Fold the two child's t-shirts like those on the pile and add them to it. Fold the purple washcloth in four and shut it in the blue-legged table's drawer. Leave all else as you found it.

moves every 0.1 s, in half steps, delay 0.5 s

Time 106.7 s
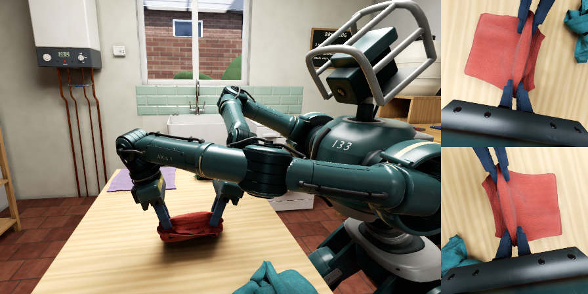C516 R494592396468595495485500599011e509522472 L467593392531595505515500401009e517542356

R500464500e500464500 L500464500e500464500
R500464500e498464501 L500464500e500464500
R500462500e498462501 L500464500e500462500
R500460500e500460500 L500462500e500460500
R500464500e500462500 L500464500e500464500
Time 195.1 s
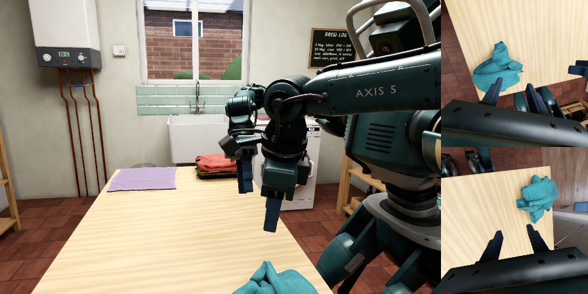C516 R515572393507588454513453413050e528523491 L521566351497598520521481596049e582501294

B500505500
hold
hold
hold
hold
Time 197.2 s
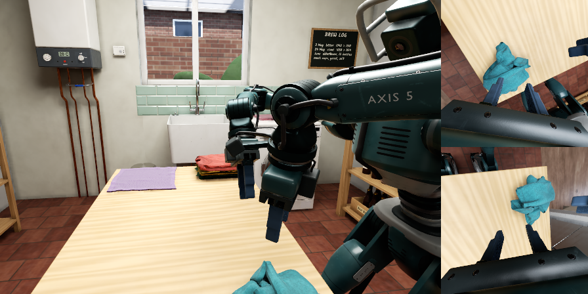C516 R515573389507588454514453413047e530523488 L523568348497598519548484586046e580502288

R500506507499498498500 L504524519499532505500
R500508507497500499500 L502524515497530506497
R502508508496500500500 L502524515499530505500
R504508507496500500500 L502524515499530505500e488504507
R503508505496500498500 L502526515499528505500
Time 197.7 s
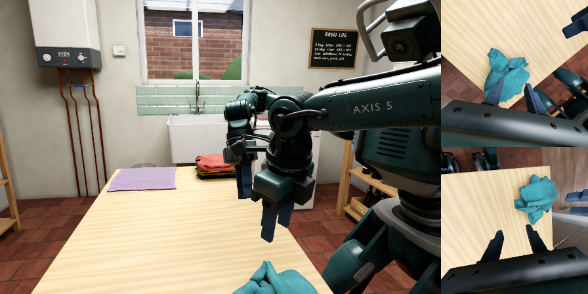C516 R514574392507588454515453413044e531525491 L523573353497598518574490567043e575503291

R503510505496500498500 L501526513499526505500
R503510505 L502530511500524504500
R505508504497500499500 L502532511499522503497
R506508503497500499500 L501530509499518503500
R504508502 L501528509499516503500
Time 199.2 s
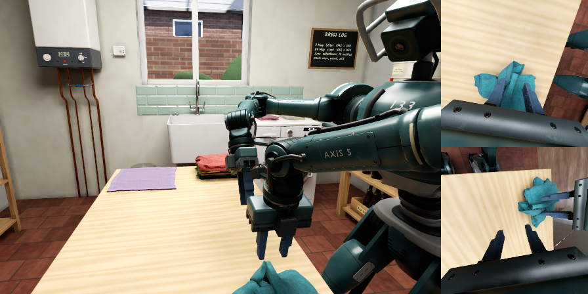C516 R516579395509585448515447416044e533529496 L524591361497599517599500517037e567511294

L500534500e491508505
L500538500e490514506
L503538501
L502530499
L500516500
hold
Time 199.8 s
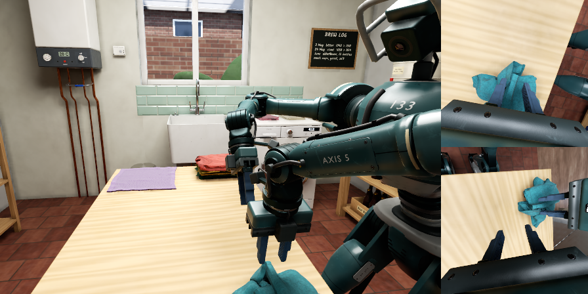C516 R516579395509585448515448416044e533529496 L524594361497598517598500517034e566512295

hold
L500500500500500500492
hold
hold
hold
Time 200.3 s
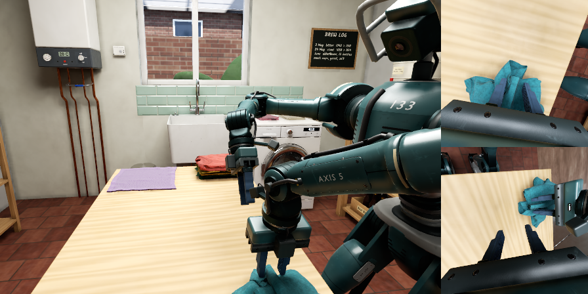C516 R516579395509585448515448416044e533529496 L525602361497599517599500517034e564515296

L500500500500500500491
hold
hold
hold
L500500500500500500492
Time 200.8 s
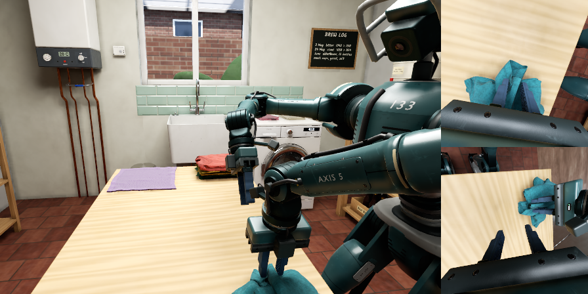C516 R516579395509585448515448416044e533529496 L525602361497599517599500517026e564515296

hold
hold
hold
L500500500500500500495
hold
hold
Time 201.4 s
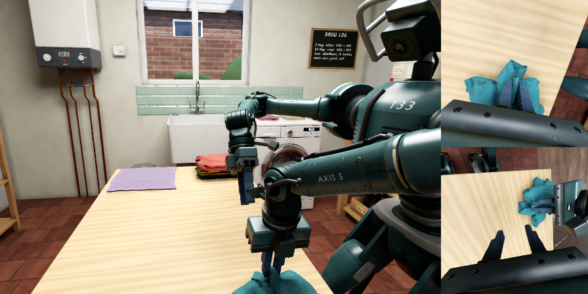C516 R516579395509585448515448416044e533529496 L525602361497599517599500517009e564515296

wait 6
L497486499
L496474500
L491464501
L487458501
L481450499
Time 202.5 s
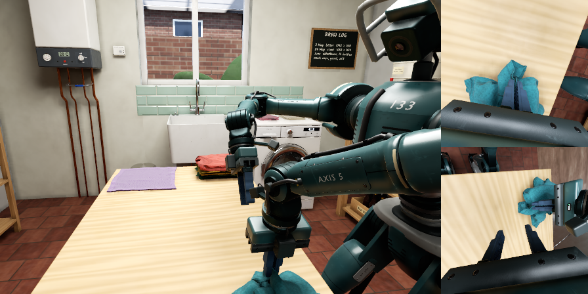C516 R516579395509585448515447416044e533529496 L525602361497599517599500517005e564515296

L477446500e503476505
L471444498e501474509
L467444498e499478510
L460444498e493482516
L454446497
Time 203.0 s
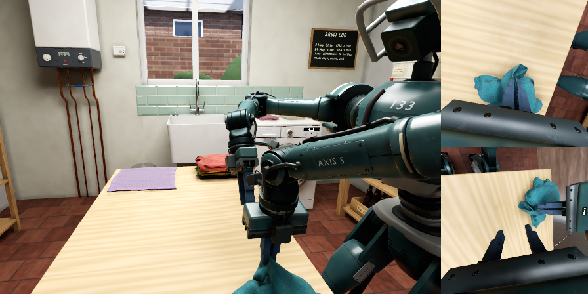C516 R516579395509585448515447416044e533529496 L522592361497599517598500517005e566512296

L450448497
L450452497
L451458496
L453464495
L461472497
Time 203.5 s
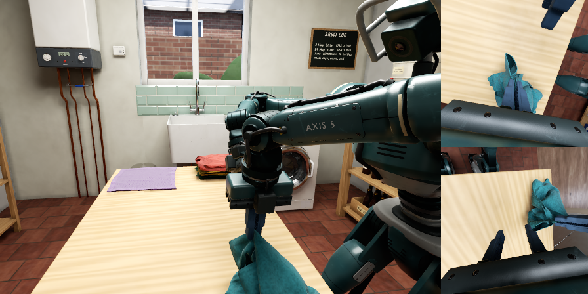C516 R516579395509585448515448416044e533529496 L512577361497598517599500517005e565506299

L468480497e489492520
L480488498
hold
R500500500
hold
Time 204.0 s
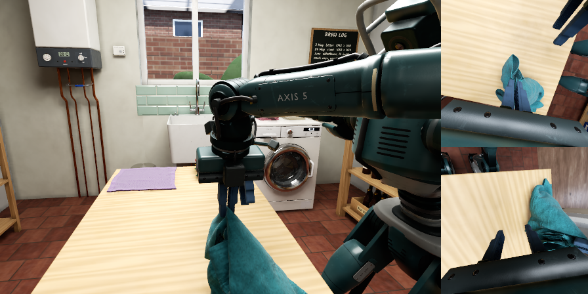C516 R516579395509585448515448416044e533529496 L500566359498598517599499517005e560505305

hold
hold
hold
hold
hold
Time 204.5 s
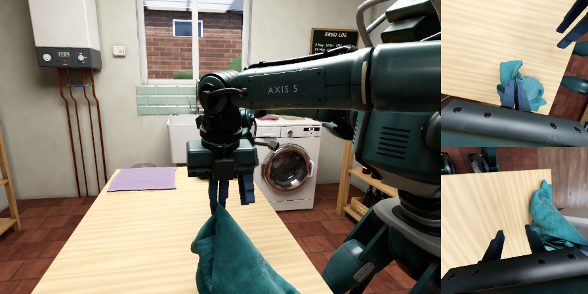C516 R516579395509585448515448416044e533530496 L497565359497598517599500517005e559504306

hold
hold
hold
hold
hold
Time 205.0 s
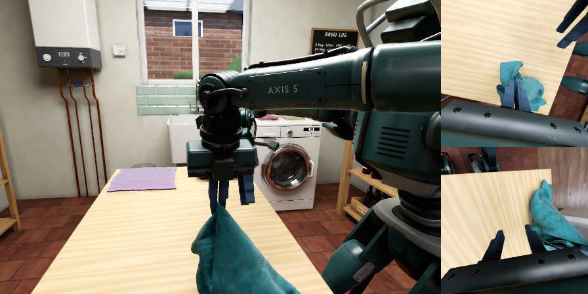C516 R516580395509585448515448416044e533530496 L497565359497598517599500517005e559504306

hold
hold
R501498509498504497500 L498494504501500502500
R502496515497508495500 L496490505502500503500
R502496520497512495500 L493486508504500502500
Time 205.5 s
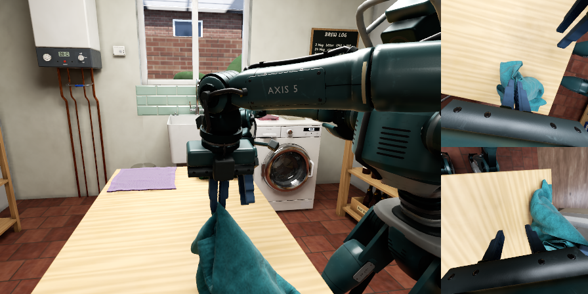C516 R516580395509585448515448416044e533530496 L497565359497598517599500517005e559504306

R501496522498514492500 L493486508504500502500
R501496525498514492500 L493486508505500504500
R501494525498516492503 L492482509505500504500
R502492527497518490500 L492480509505500504500
R501492530496518489500 L491480512505500504500
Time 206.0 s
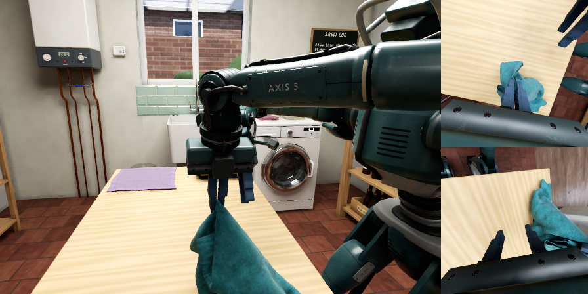C516 R516579398508584446509446416044e535530499 L496563360496598519598501517005e560504306

R500494532496520489500 L489480513506498506500
R500492532496520489500 L489478513506498506500
R501490534496522489500e527494535 L489476513506500506500
R499490535496524489500e529494534 L490476515507500505500
R500490537495524487500e530496536 L489476518508500507500
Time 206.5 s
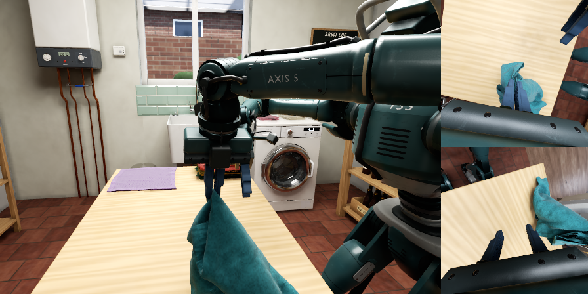C516 R516577405507582443491444418047e539530507 L494558363492597523598504517005e560503307

R500490537496524486500 L489476518507500508500
R499488535496526486500 L488472519507500508500
R499488535495528487503 L489472518508500507500
R499488535494528485500 L490472519508500507500
R497486534494528485500 L490472519507498508500
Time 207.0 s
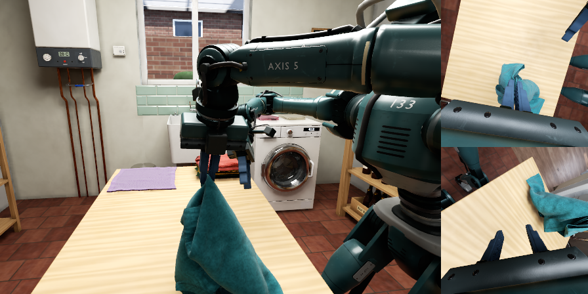C516 R516575415503579438468442425047e547530517 L491552366487595529598508519005e559502307

R496486533495528484500 L490470522508498509500
R496486533494528485500 L491470521509500508500e503490505
R496486530491528484500 L493472520508500507500
R495484528487526482503 L494472522508500507500
R495484528485524481500 L495472524509500508500
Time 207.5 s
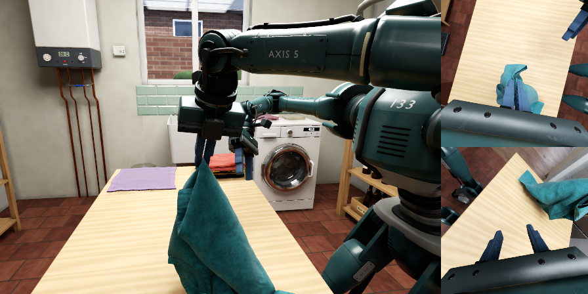C516 R516571424498576435443445439050e556529525 L488545372481592535597513520005e559501308

R494486529483524482500 L495472524508500509500
R494486526484526484500 L496472525507500508500
R494484526484526484500 L496472525506500506500
R496484525484524484500 L495474524506498506500
R495484524484524484500 L495474524507498508500
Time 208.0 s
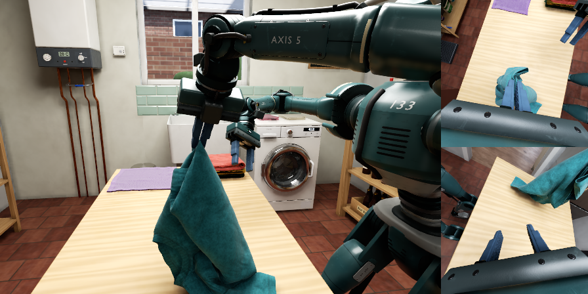C516 R515567432492570429422451461053e566530531 L486537378474587542596518521005e560499309

R494484522484522484503 L498474524507500508500
R494484522486522483500 L497474523507500508500e501488509
R494484522487522485500 L495476524506500506500e502486511
R497484518487522485500 L495476524506500506500
R496486516485520486500 L497478523506498506500
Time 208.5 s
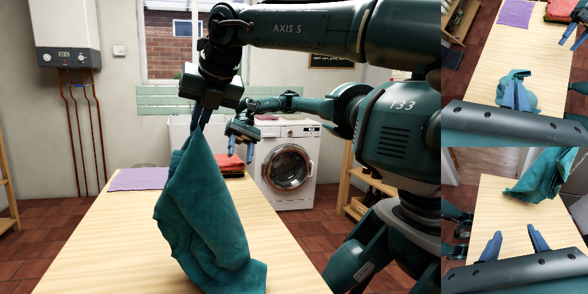C516 R513563439485560422409461488053e576530535 L485530384468582547594523523005e559497311

R493486516486520487500 L496480521506498506500
R495486515489518488500 L498480520506500506500
R495486515489518488503 L497480518504500507500
R495486512489518488500 L497482518503500505500
R494486510489516488500 L497484518505500504500
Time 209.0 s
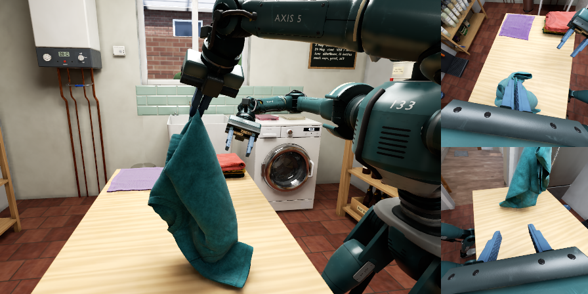C516 R512559445477552418404475511056e583530538 L484524390464578551593527525005e559495314

R495488507490514490500 L497484515505498504500
R495488507492514491500 L497486515505498504500
R497490506492512491500 L497486515503500505500
R497490506493512492500 L498488513
R496492505493510492500 L497490511502500503500
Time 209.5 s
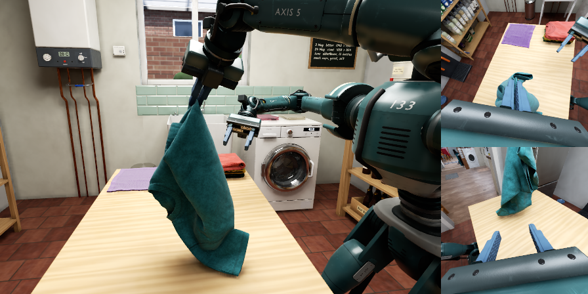C516 R510555448469546417405488529059e588530539 L483519396460574554592530526005e559494316

R496492505494508494500 L499490510
R498496504496506498500
L499498503501500502500
L500500500
hold
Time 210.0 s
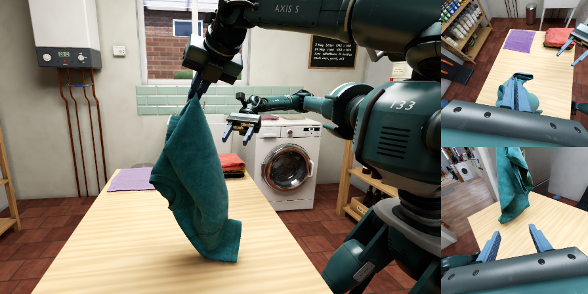C516 R509552450463543418408498540059e591530539 L482515399457571556590532528005e558493317

hold
hold
hold
hold
hold
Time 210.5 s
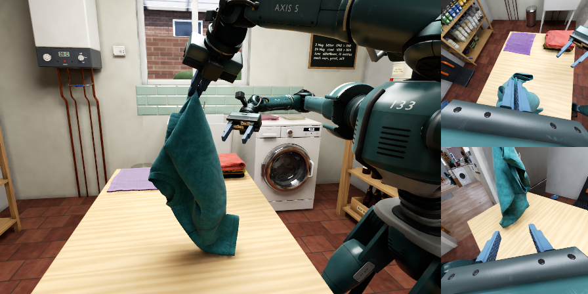C516 R509552450461542418410500543059e592530539 L482515400457570557590533528005e558493318

hold
hold
hold
hold
hold
hold
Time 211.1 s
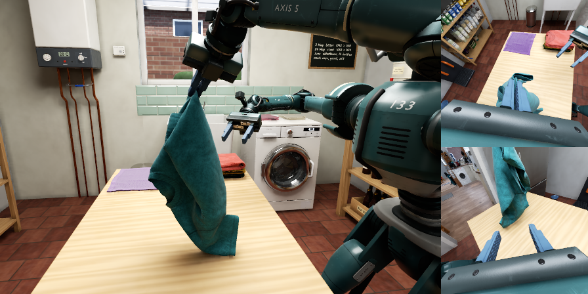C516 R509552450461542418409500543059e592530539 L482515400457570557590533528005e558493318

R497500499
R487496498496494500500
R475494496489490502497
R463492496486486504500
R456490496484484505500
R446486494480480505500
R442484492478478506497
R439482491478478506500e423506471
R439482491478478506500e422506464
R445484493480480505500
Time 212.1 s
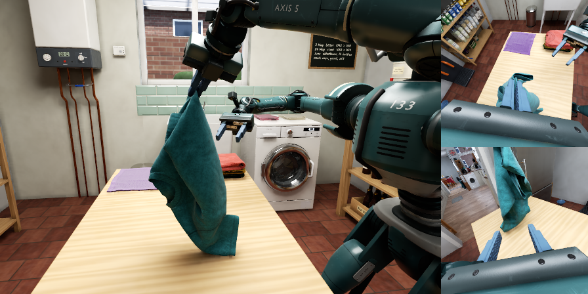C516 R502550449469533411406502533056e583530538 L482515400457570557590533528005e558493318

R449488492481482504497
R458488495486486504500
R467490496489488504500
hold
R496500500
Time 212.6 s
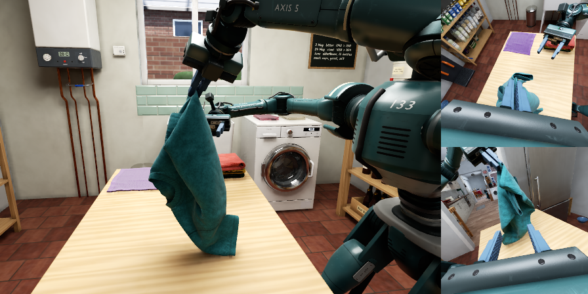C516 R486545447488513402401502512053e563533529 L482515400457570557590533528005e558493318

hold
hold
hold
hold
hold
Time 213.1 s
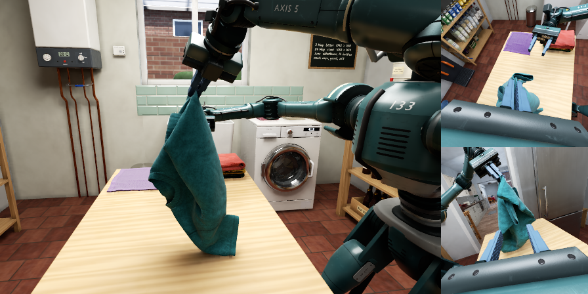C516 R479543446497504400400500503050e553536522 L482515400457570557590533528005e558493318

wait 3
R496502489503496501500
R492504474507492500497
R489508460510488501500
R488510456512484500500
R489512449514482501500
R490512443517482502495
R496516438519480501500
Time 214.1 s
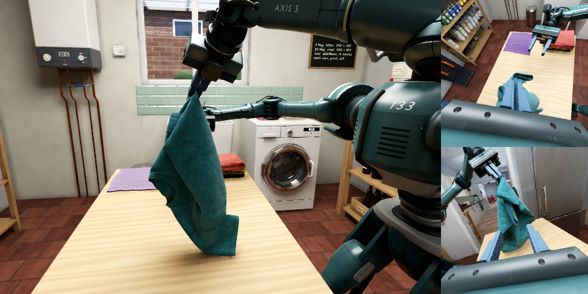C516 R479544445498505400400499502050e551535520 L482515400457570557590533528005e558493318

R501516435517480502500
R504516435513486502500e474488455
R509516439507494500500e480492470
R512516445e490502483
R512516449500500500500e493504488
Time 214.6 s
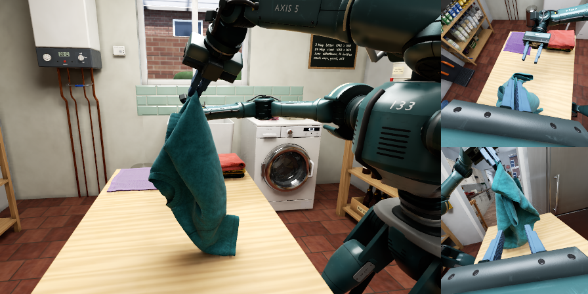C516 R476547431513518403401499486042e539533507 L482515400457570557590533528005e558493318

R510512457 Le502494503
R509508467
R506504483
hold
hold
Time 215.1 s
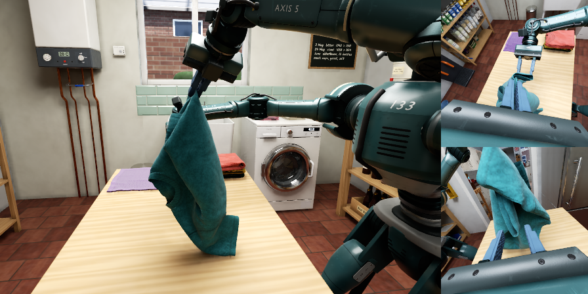C516 R478551416522526406403500477042e534532499 L482515400457570557590533528005e558493318

hold
hold
hold
hold
hold
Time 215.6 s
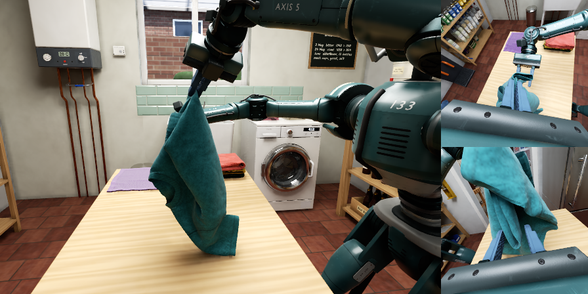C516 R480553409522526406403500478042e534533498 L482515400457570557590533528005e559492318

hold
R499500498500500500460
R499500498500500500460
R500500500500500500461
hold
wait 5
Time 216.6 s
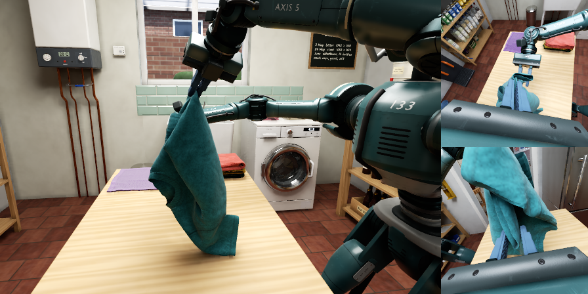C516 R480553409522526406403500478016e534533497 L482515400457570557590533528005e559492318

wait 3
R500492507501500502500 L501498497500500500510
R499484514501502502500 L502498496500500500514
R498478524502504503500 L503498494
R496474530502504503500 L503498494502500499514
R496470533503504505500 L505496493
R496470533503504505500 L505498493502500499516
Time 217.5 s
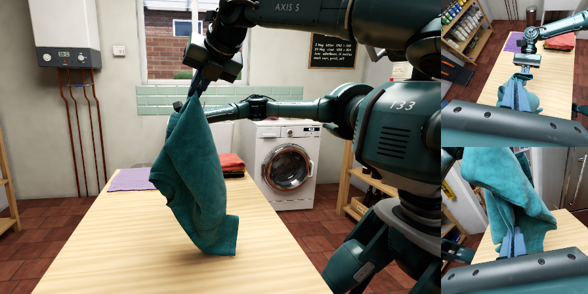C516 R480552410522526406403500478003e534532498 L482515400457570557590533528009e559492318

R497470532501504506500 L505496493
R496470530500504504500 L504498491501500502509
R496476525502504503500 L503498494
R498478520502504503500 L503498494
R499476519502502503500 L513500486504500500500
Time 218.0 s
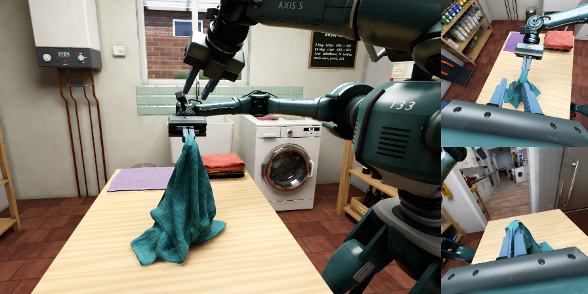C516 R479545417517529406402496481003e537528503 L483514398457570557590532528041e559493316

R499468522505504504500 L523502473509500499500
R500458523507504505500 L531506461513500499500
R500452528507506505500 L536510458516498500500
R498442533506506506500 L538514457518498499500e541528435
R500434532507506508500 L540518461519498501500e545530437
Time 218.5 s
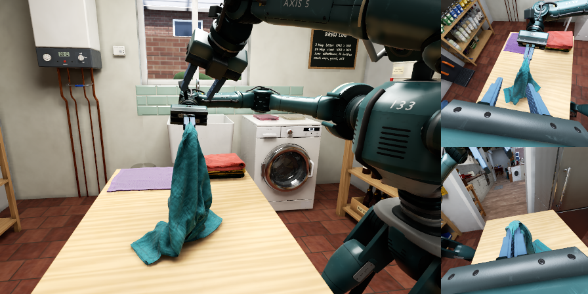C516 R478538424513531406401493484003e540525507 L485513396457569559590532529050e561493312

R500424528509508508500 L536526470521498500500e538536446
R503420521512510509500 L528532481522500499500e530542455
R504416514509510508500 L522538494523500496500
R506416506508508507500 L519546501523500491500
R505414501507508505500e508448486 L515558505523500491500
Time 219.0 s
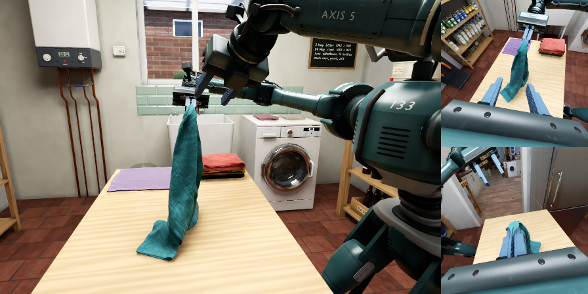C516 R478524432506538408401489489003e543518511 L495516385455559567589528535050e571500296

R504416500507510505500 L513564506521500492500
R504420500507510505500 L510568510519500493500
R503422501507510505500 L507570512519500493500
R503428501505508504500 L504568514517500493500e495550496
R504436500505506504500 L502564515515500494500e495546499
